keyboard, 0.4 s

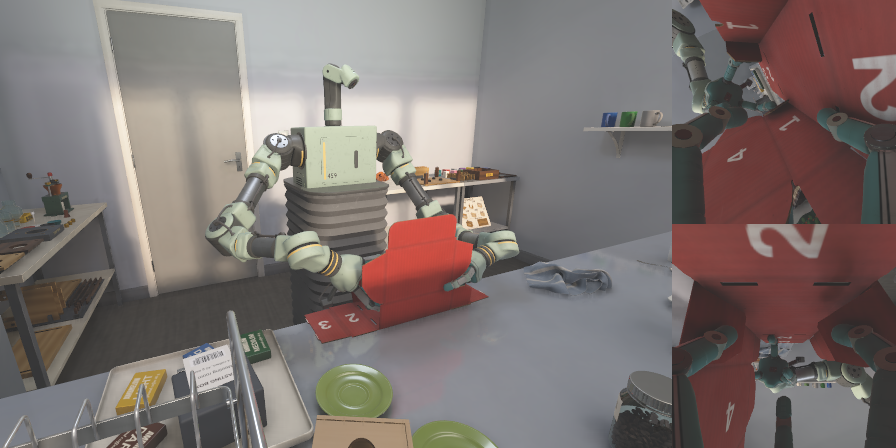R 102 391 764, 75 57 32, -8 -41 91, 103, tips 0 -59 146, 52 29 146, -52 29 147. L 256 400 793, -86 31 -40, 24 94 22, 80, tips 0 45 147, 42 -24 146, -45 -26 147. Base. Camera 1238, -1 27 96, 100 2 0

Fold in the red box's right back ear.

R> d6 s1 index -1 0 0
